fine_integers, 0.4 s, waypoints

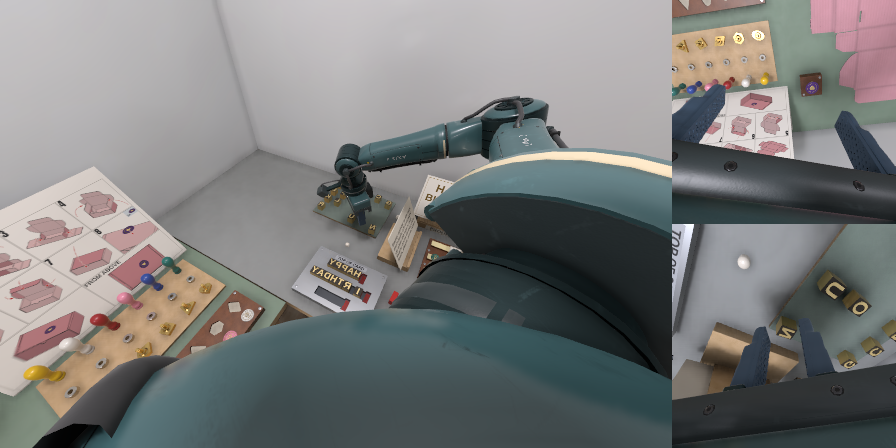R 391 -411 91, -9 -19 -98, 91 -42 0, 30. L 433 392 400, 0 0 -100, 0 100 0, 110. Base. Head -41 49. Camera 88 -51 593, 49 -43 -76, -66 -75 0
39129,-41113,9127,25398,16276,-2657,3009,43289,39229,40019,-17,31409,-2,11000,0,0,0,-7162,8557

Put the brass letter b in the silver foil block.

44960,-50238,8401,29432,10102,-1261,3009,43287,39223,40024,-11,31410,8,11000,27,-8,9,-7157,8556
